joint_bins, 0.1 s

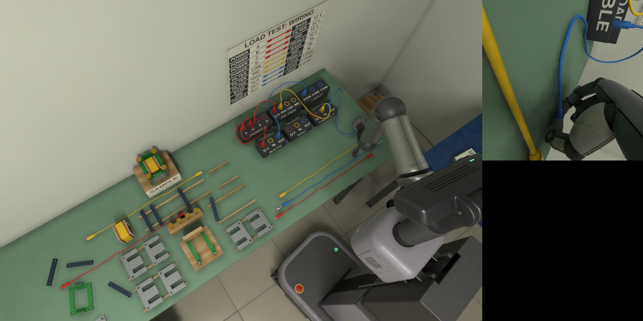R joints 109 26 -17 108 20 55 -49, 384 -476 3, -14 -71 -70, 98 -21 2, 1, tips 15 29 90, 16 48 91, 5 36 58, -8 34 51. Torso joints 796. Base. Camera 224 442 1329, 28 -28 -92, -68 -73 1

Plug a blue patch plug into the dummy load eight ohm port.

134 126 126 131 130 125 126 0 128 126 128 128 129 129 128 128 127 128 128 128 128 128 128 128
